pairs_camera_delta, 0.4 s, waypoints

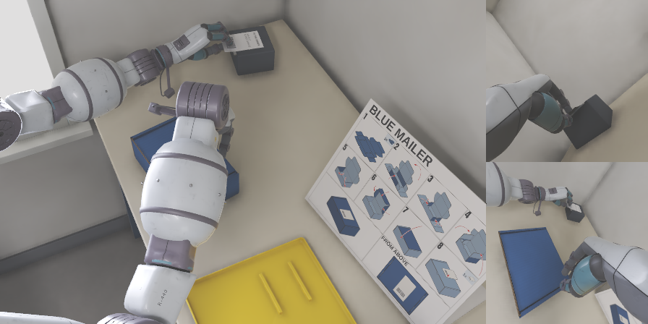R -66 -17 1284, -5 74 67, 32 -62 71, 10, tips 22 43 154, 30 73 155, 6 73 155. L -56 -338 1645, 67 -11 73, -51 64 57, 0, tips 21 -51 152, 30 -72 153, 5 -68 154. Base. Camera 1141, 0 -63 -77

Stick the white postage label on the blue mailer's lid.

R: position x=+0 y=+0 z=+1 grip=-1 thumb thumb_x=+0 thumb_y=+0 thumb_z=+0 index index_x=+0 index_y=+0 index_z=+0 middle middle_x=+0 middle_y=+0 middle_z=+0 | L: position x=-4 y=-2 z=-3 rotation rx=-0.2 ry=-0.2 rz=+0.1 grip=+1 thumb thumb_x=+1 thumb_y=-7 thumb_z=-2 index index_x=+0 index_y=+3 index_z=-1 middle middle_x=+0 middle_y=+5 middle_z=-2 | base forward=+0 left=+0 turn_left=+0.0
